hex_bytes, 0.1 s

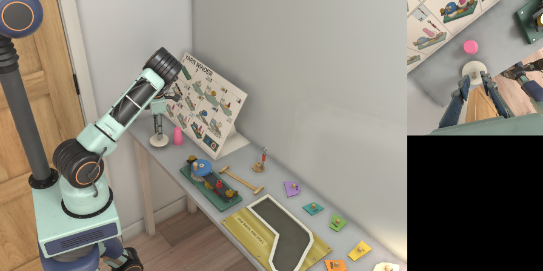R -185 1103 1376, 0 100 0, 29 0 -96, 32. Base. Camera 1176, 0 63 77, 100 0 0

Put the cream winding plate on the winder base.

80180284F800800800C4D800800800
